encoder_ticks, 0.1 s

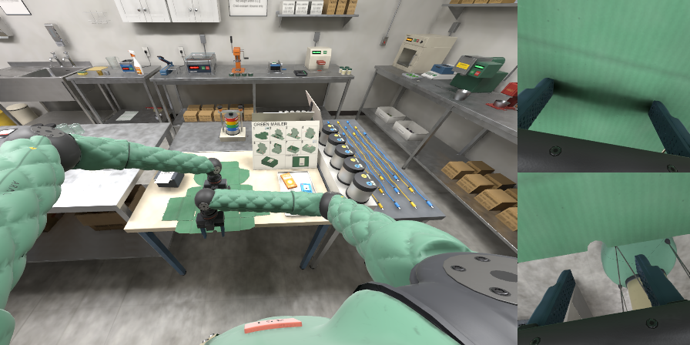R joints 45 23 -75 106 61 -96 86, 555 70 23, -20 4 -98, -16 -99 -1, 70. L joints 89 18 -126 85 101 -59 -129, 754 29 16, -17 4 -98, -21 -98 0, 110. Torso joints 809. Base. Camera 143 -22 772, 69 -20 -69, -27 -96 0
2562,2305,1191,3258,2742,955,3032,70,3057,2250,613,3021,3196,1373,577,110,809,0,0,2048

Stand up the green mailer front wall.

2563,2307,1158,3284,2634,965,3083,70,3050,2248,611,3015,3193,1376,575,110,808,0,0,2048
